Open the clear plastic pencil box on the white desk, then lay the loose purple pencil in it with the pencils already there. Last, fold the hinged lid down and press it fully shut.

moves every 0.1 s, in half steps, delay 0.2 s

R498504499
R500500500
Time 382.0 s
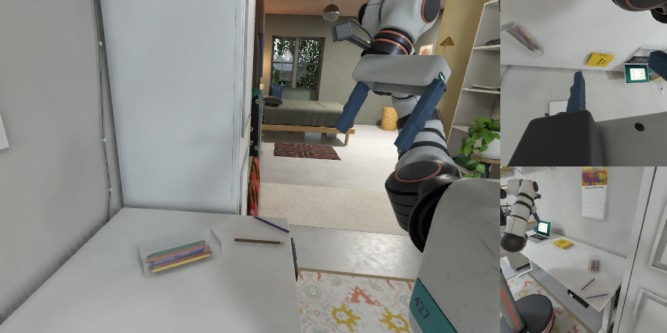C519 R539524369455586475551502414096e595528413

R501490498e510476492
R499476497e509462494
R498462499e514448490
R498452499e523436481
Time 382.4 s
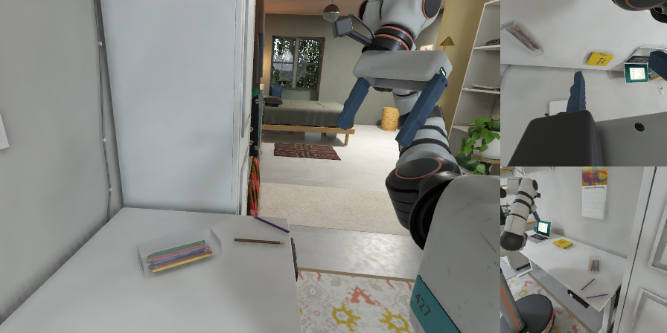C519 R539521369455586475551502414096e595525413

R499458497e516442486
R501462498e511448490
R500464500e510450492
R498464499e510452492
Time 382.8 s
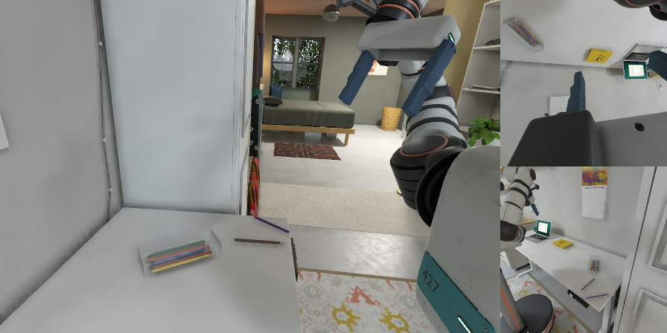C519 R539510369455586475550502414096e597514411

R499466497e507452493
R499466497e507452493
R498466499e507452493
R498466499e506454494
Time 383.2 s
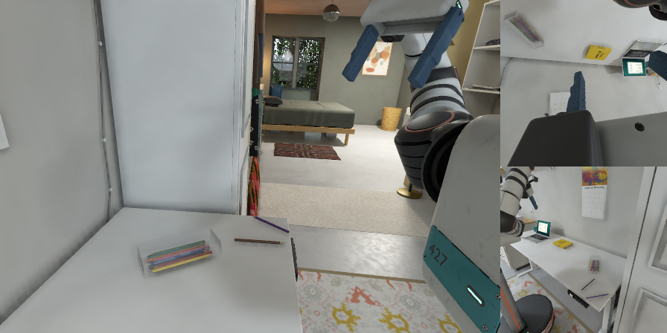C519 R539501369455586475550502414096e597505411

R500468500e504456498
R501476498e496464502
R499488497e496476502
R498500499e505486496
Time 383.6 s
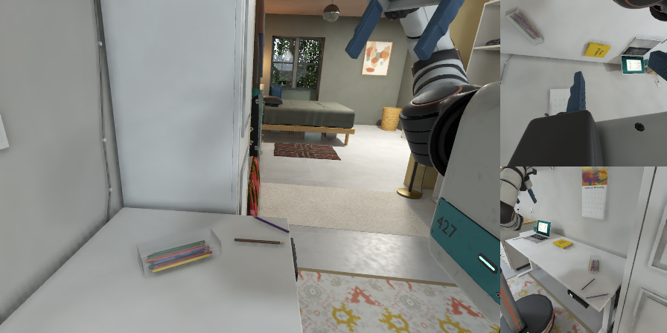C519 R539494369455586475550502414096e596498412

hold
hold
hold
hold
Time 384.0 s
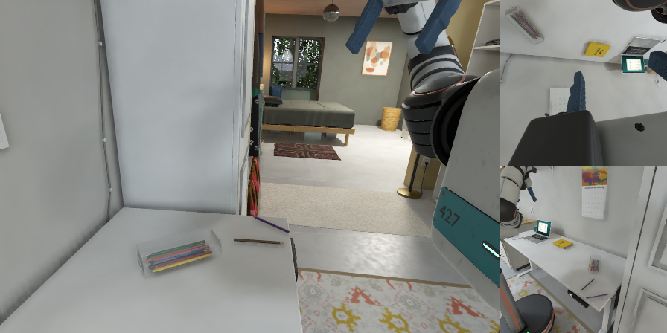C519 R539493369455586475551502414096e595497413

R496504500500502500500
R485504505497508501500
R468506513491516499500
R446510523486528500500
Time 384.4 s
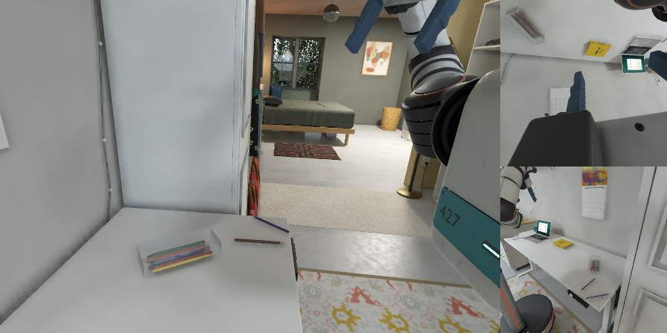C519 R538493370454586476548501412096e595497413

R423516532481540500500
R404522541472550499500
R386530547465560499500
R370544554461570499500
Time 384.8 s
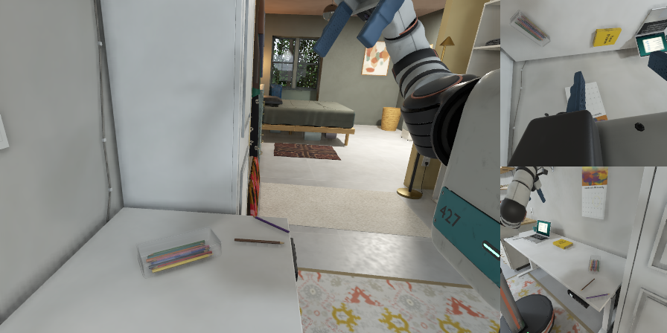C519 R522496377448582476521486403096e584501418

R362560560454578498500
R358582562450584497500
R358606565448590496500
R366628565447594495500
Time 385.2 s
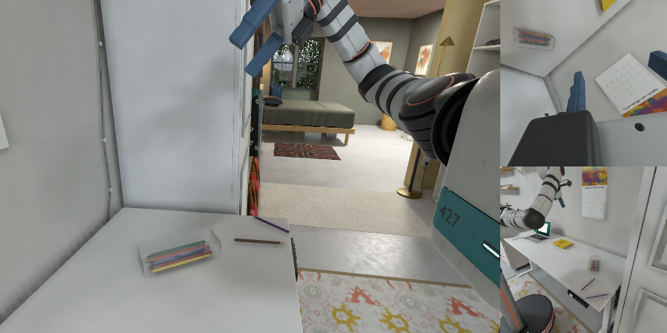C519 R492508390439577482466454418096e568513421

R381648558447596495500
R398668550449596494500
R421682543455592493500
R448690534460588492500
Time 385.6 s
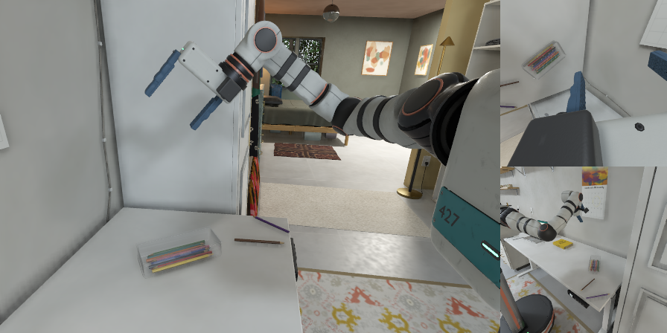C519 R465541403436577496424436485096e556533417

R475690522466584493500
R495680511474576496500
R512664503480566495500
R521642497484556495500
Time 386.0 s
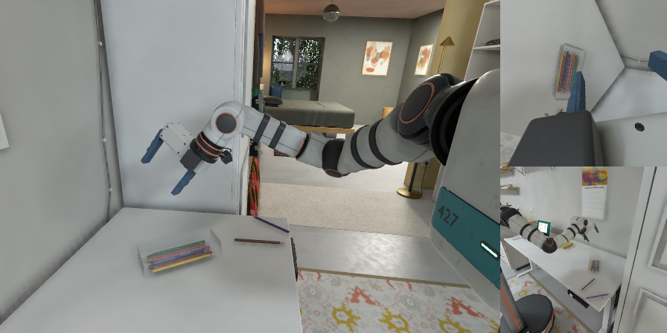C519 R458582409444582513432446549096e553554407

R526618492490544496500
R525590490494532499500
R520562491497522498500
R510532495498512499500
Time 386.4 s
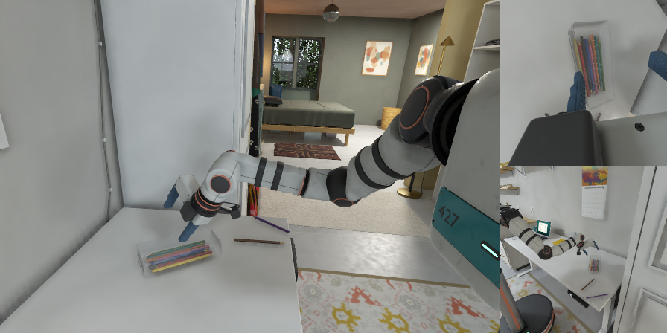C519 R463608408452585522452454574096e556564398

R505512496
hold
hold
R499530506501500498500
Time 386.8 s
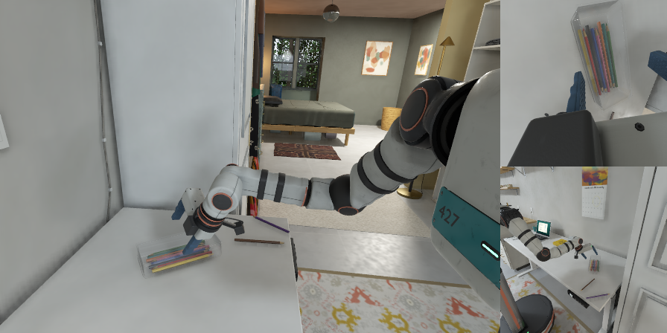C519 R464612407454585524456454577096e556566397

R499558513
R494554517
R490536520
R489516517
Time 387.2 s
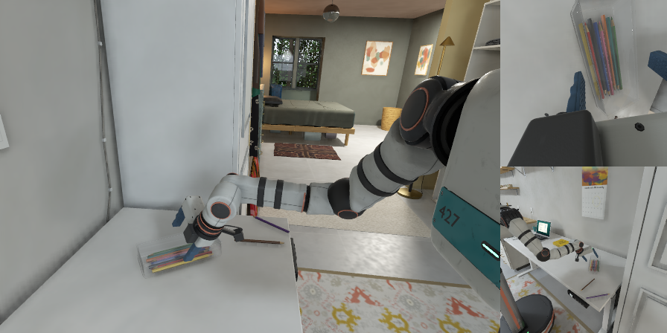C519 R464621410455586524455455577096e555568394

R489498514
R495488508
R499482502
R499470502
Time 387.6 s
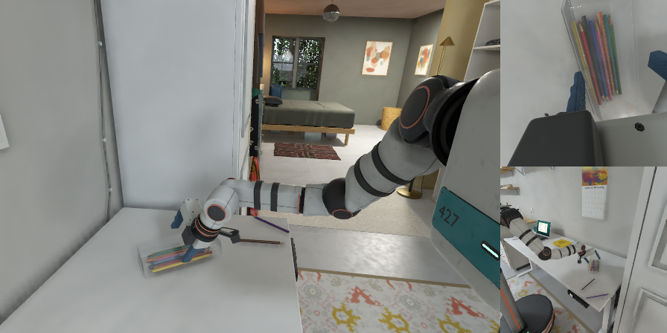C519 R462621413455586524456455577096e553567394

R495460504500498500488
R492450509497498501500
R488444516496498502475
R483440527495498504500
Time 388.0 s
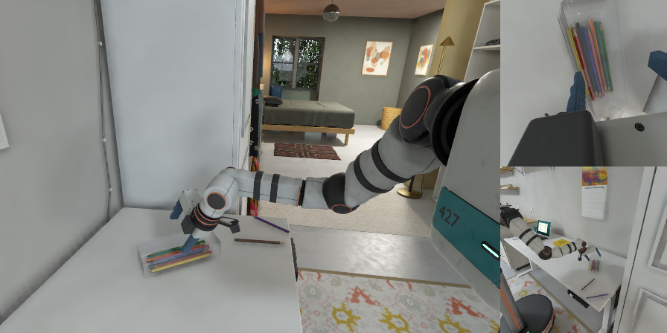C519 R461613415454586523455455577086e553564398

R478444536495496504487
R473452544495496504500
R469460549495498504487
R470470552495498504500
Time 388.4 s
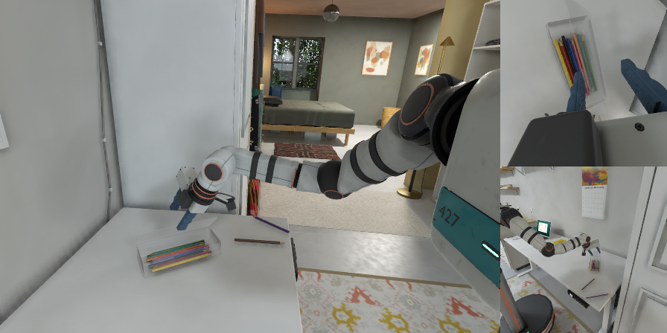C519 R456600422451585519454457578058e549558402

R470480552497498505500
R468492555496498507500
R468502555496498507500
R476506539498498503500
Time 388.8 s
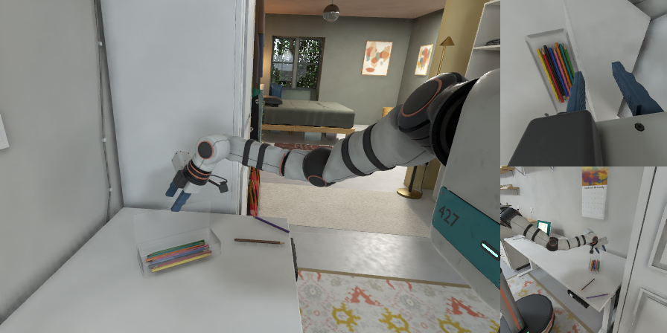C519 R450595435448585514454459579045e540551403

R487506520501500503500
R496504507
hold
hold
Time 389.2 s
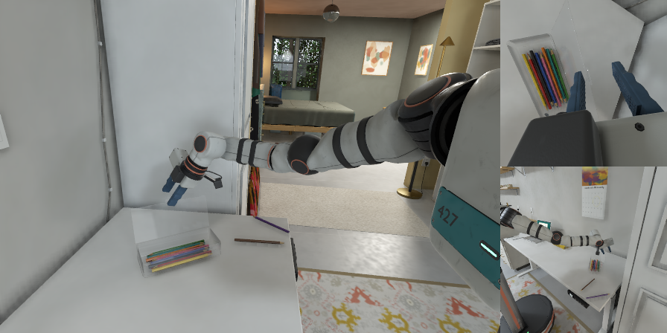C519 R446596440447584512454460579045e533546402

R498502499500500500500
hold
R508496486498506499500
R524488465494516499500
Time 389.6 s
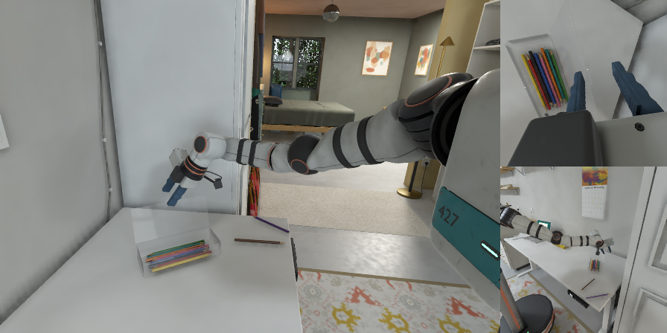C519 R446596440447584512454460579045e533546401

R540484454489524498500
R555486454486528496500
R565494467484532495497
R571506492483534494500
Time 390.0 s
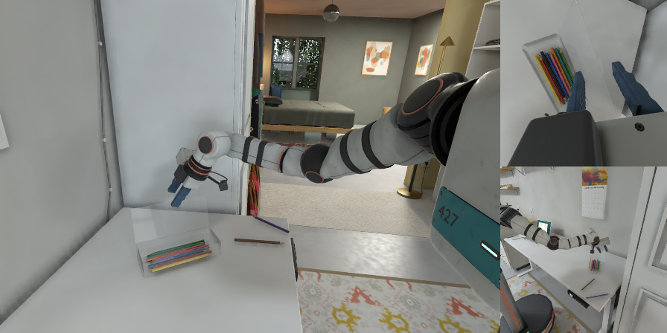C519 R454593432450585515468465588045e545552405

R578516515483532494496
R583522533483532494500
R584526543484532492497
R585528546482532491500
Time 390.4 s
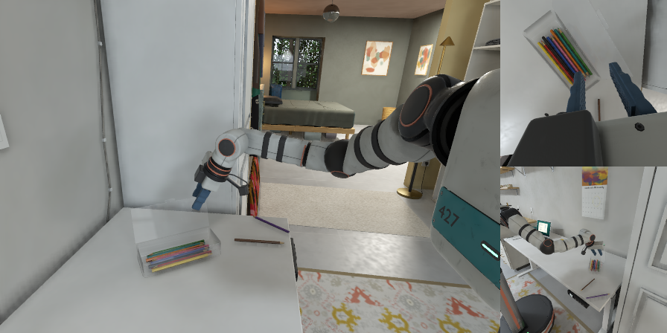C519 R471595435457589517491477597041e559548412

R584528547483532489500
R583528549484532488500
R583528549484532488496
R579528547486534489500
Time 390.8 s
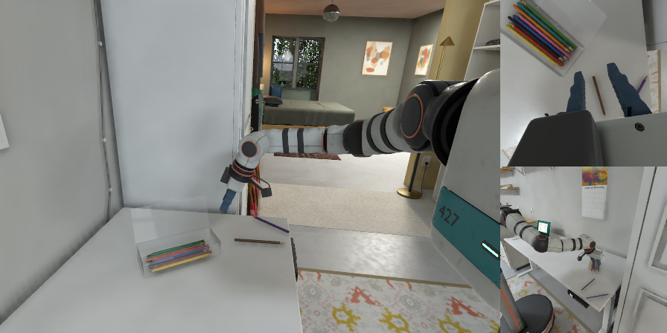C519 R489601445467593515514490598038e569537418

R575530546487534490500
R574534548489532488500
R575536546490532489500
R574540544490534494500
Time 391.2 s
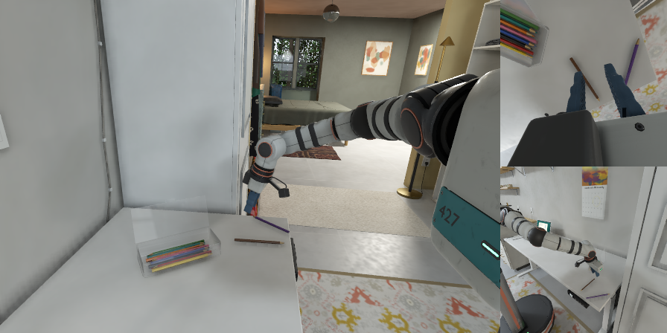C519 R507608456478597512539498592034e571529420

R569540540493534496497
R560536532497530498500
R541524521500520500500
R517512511
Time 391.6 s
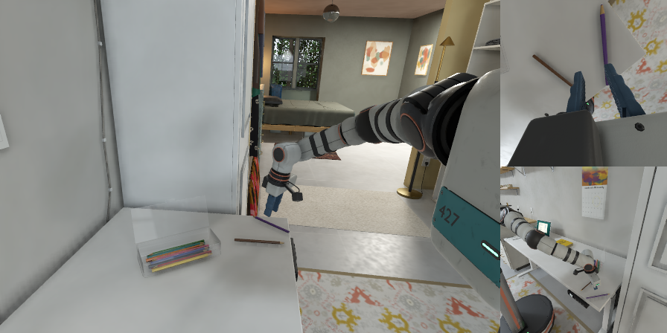C519 R522616464483598510560502580031e575532419

hold
hold
hold
hold
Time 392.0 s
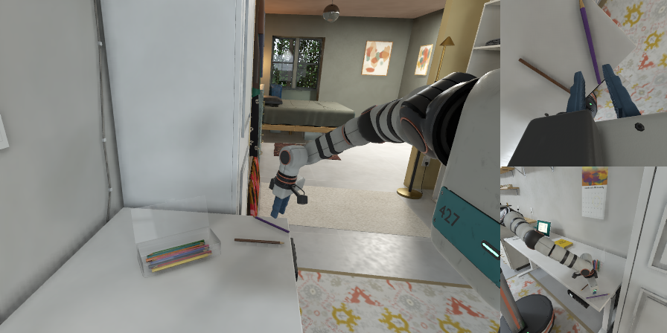C519 R525617465483598511563502578031e575531419

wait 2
R489516514506500506500
R479528527513502513500
R474534531517502515500
R477534530515502514500
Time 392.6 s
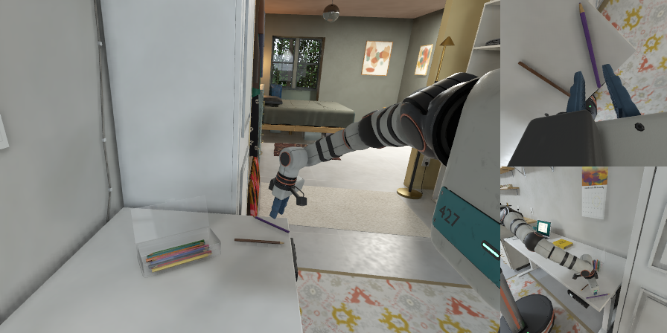C519 R523619468479596516563501577031e576537418

R486536522511502509500
R499538513
R503532507
R501522503
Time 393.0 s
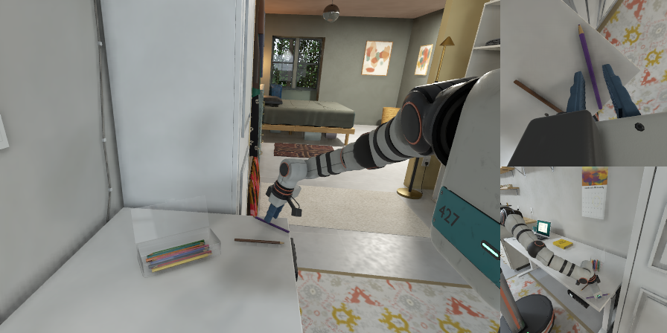C519 R520627473473593523564500577031e572548413

R499512502
hold
R500506500
R500506500500500500491
